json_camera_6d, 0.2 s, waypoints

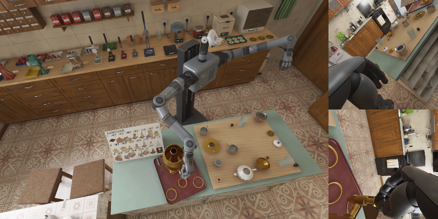R 123 424 993, -50 73 47, 41 68 -61, 1, tips 17 38 123, 24 56 124, 6 55 124, -14 43 57. L 1053 -381 1358, 8 66 75, 21 -75 63, 33, tips 17 -22 123, 26 -72 124, 6 -72 124, -15 -72 121. Base. Camera 1238, -8 -60 -80
{"right": {"position": [0.123, 0.424, 0.993], "rotation": [0.763, 0.105, 0.637, 0.414, 0.678, -0.607], "gripper": 0.001, "thumb": [0.017, 0.038, 0.123], "index": [0.024, 0.056, 0.124], "middle": [0.006, 0.055, 0.124], "ring": [-0.014, 0.043, 0.057]}, "left": {"position": [1.053, -0.381, 1.358], "rotation": [-0.974, -0.106, 0.199, 0.210, -0.747, 0.631], "gripper": 0.033, "thumb": [0.017, -0.022, 0.123], "index": [0.026, -0.072, 0.124], "middle": [0.006, -0.072, 0.124], "ring": [-0.015, -0.072, 0.121]}, "base": [0.000, 0.000, 0.000]}

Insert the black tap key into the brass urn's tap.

{"right": {"position": [0.124, 0.437, 1.008], "rotation": [0.763, 0.105, 0.638, 0.414, 0.679, -0.607], "gripper": 0.000, "thumb": [0.019, 0.052, 0.118], "index": [0.023, 0.049, 0.122], "middle": [0.006, 0.048, 0.121], "ring": [-0.013, 0.043, 0.056]}, "left": {"position": [1.053, -0.382, 1.358], "rotation": [-0.974, -0.106, 0.199, 0.210, -0.747, 0.631], "gripper": 0.034, "thumb": [0.017, -0.022, 0.123], "index": [0.025, -0.072, 0.124], "middle": [0.006, -0.072, 0.124], "ring": [-0.015, -0.072, 0.121]}, "base": [0.000, 0.000, 0.001]}
